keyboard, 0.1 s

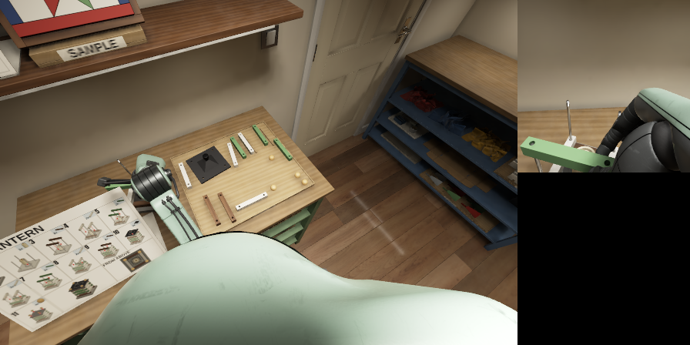R -394 618 373, -52 86 -3, -8 -2 100, 4, tips 20 40 148, 21 71 150, 8 55 76, -14 52 67. Base. Camera 806, 0 83 55, 100 0 0

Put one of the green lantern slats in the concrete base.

> d1 f1 x4
